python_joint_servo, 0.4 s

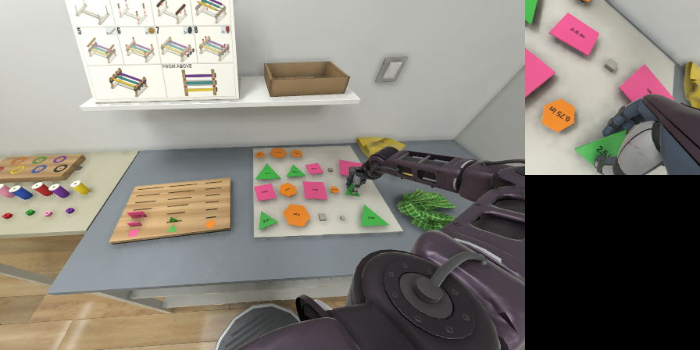R joints 74 96 -103 90 -102 43 -143, 332 -547 25, -22 15 -96, 79 -55 -27, 21, tips 13 23 104, 20 56 105, 5 57 104, -8 34 54, -18 33 49. Torso joints 642. Base. Head -28 47. Camera 120 -41 563, 60 -32 -73, -47 -88 0
arm.servo_j([1.296, 1.680, -1.798, 1.567, -1.789, 0.749, -2.502])
arm.gripper.move(0.021)
arm.move_thumb(0.013, 0.023, 0.104)
arm.move_index(0.020, 0.056, 0.105)
arm.move_middle(0.005, 0.057, 0.104)
arm.move_ring(-0.008, 0.034, 0.054)
arm.move_little(-0.018, 0.033, 0.049)
torso.move(0.642)
base.move(0.000, 0.000, 0.000)
head.move(-0.489, 0.819)

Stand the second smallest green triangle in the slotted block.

arm.servo_j([1.296, 1.680, -1.799, 1.567, -1.789, 0.748, -2.502])
arm.gripper.move(0.025)
arm.move_thumb(0.013, 0.020, 0.105)
arm.move_index(0.020, 0.057, 0.106)
arm.move_middle(0.005, 0.058, 0.105)
arm.move_ring(-0.008, 0.034, 0.055)
arm.move_little(-0.018, 0.033, 0.050)
head.move(-0.491, 0.819)
